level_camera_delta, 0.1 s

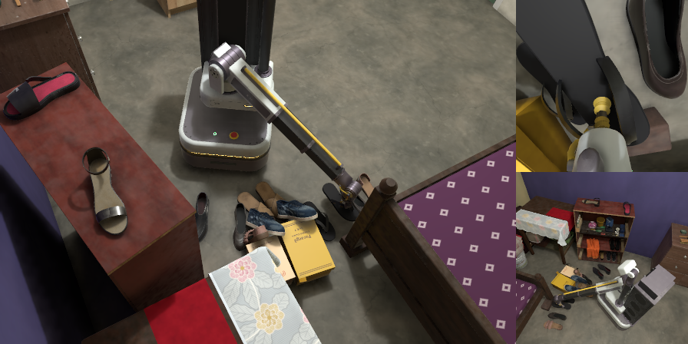R 542 1978 1021, -5 100 7, 94 2 33, 0. Camera 2079, 5 85 52, 100 -6 0

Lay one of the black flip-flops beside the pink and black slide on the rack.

R500474500500500500500
